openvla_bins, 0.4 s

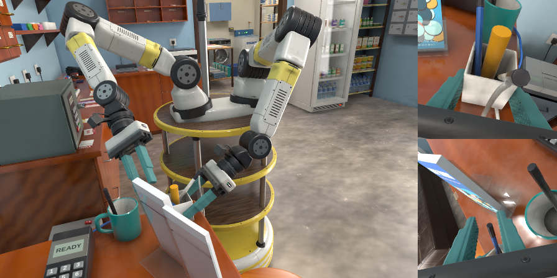R -153 104 645, 43 83 -36, -81 52 25, 30. L -67 185 745, -76 65 -8, -39 -35 85, 62. Camera 1270, -5 -92 -40

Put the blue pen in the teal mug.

130 133 130 128 130 128 70 128 128 128 128 128 128 127
